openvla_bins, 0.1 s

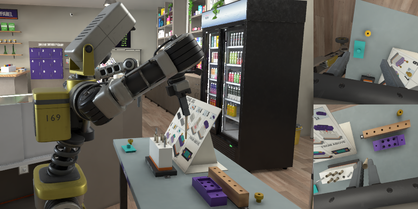R 108 28 1132, 28 93 22, 24 15 -96, 11. L -134 2 1583, -1 99 16, 97 -3 24, 72. Base. Camera 479, 1 -99 -16

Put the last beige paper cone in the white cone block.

117 123 141 128 128 128 23 128 128 128 128 128 128 167 128 128 128
